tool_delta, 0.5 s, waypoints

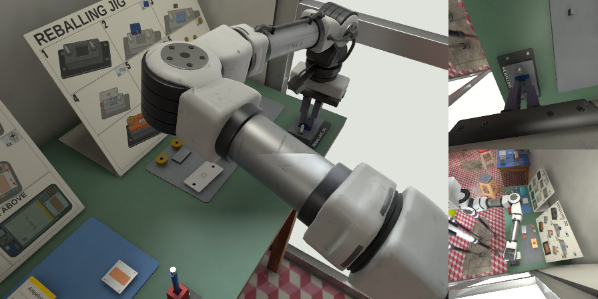R 207 504 587, 0 100 0, -84 0 54, 12. Base. Camera 546, 2 72 69, 100 -3 0

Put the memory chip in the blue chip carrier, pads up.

R499500505500500500505
